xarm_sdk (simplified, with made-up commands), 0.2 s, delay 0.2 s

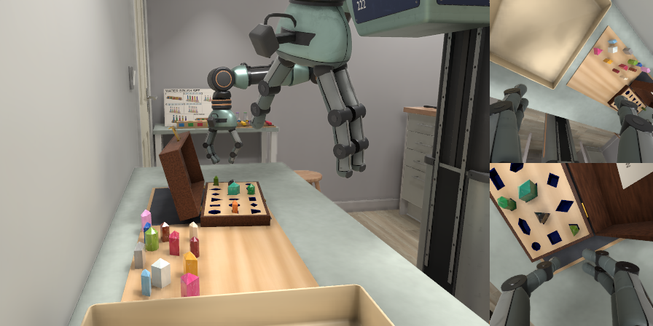R 367 -447 106, -2 4 -100, 88 -48 -4, 32, tips 0 -25 145, 12 24 147, -12 24 147. L 363 281 279, 0 -26 -97, 50 -84 22, 126, tips 0 75 145, 12 -74 147, -12 -74 147. Base. Camera 507 722 348, -17 -96 -21, -98 17 0
right.set_servo_cartesian([366.9, -446.8, 106.4, -178.0, -1.6, 61.3])
right.set_gripper_position(214)
right.move_thumb(0.0, -24.9, 145.4)
right.move_index(11.5, 24.3, 146.8)
right.move_middle(-11.5, 23.8, 146.8)
left.set_servo_cartesian([363.5, 281.0, 279.1, 166.9, 7.5, 29.1])
left.set_gripper_position(850)
left.move_thumb(0.0, 75.1, 145.4)
left.move_index(11.5, -74.1, 146.5)
left.move_middle(-11.5, -74.1, 146.5)
base.move(0.0, 0.0, 0.0)

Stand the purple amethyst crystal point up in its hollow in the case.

right.set_servo_cartesian([397.6, -479.2, 105.7, -178.3, -3.7, 79.4])
right.set_gripper_position(215)
right.move_thumb(0.0, -24.5, 145.7)
right.move_index(11.5, 24.4, 146.7)
right.move_middle(-11.5, 23.9, 146.7)
left.set_servo_cartesian([363.4, 280.9, 279.1, 166.9, 7.5, 29.1])
base.move(0.0, 0.1, 0.0)
